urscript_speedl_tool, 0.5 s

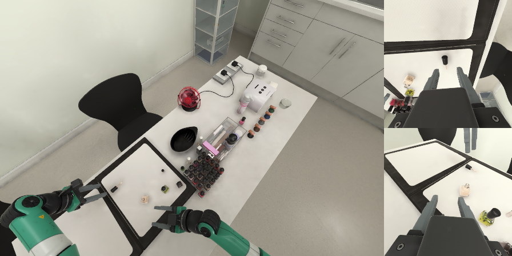R -148 688 -53, -84 54 4, 5 0 100, 46. L -399 672 42, 24 93 27, -74 0 67, 40. Base. Camera 763, 0 89 46, 100 0 0

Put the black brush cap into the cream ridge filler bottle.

speedl(in_tool([0.000, 0.000, 0.000, 0.00, 0.00, 0.00]), a=5) # right
rq_move(108) # right
speedl(in_tool([0.010, -0.015, 0.084, 0.01, 0.00, 0.02]), a=5) # left
rq_move(128) # left
set_base([0.000, 0.000, 0.000])
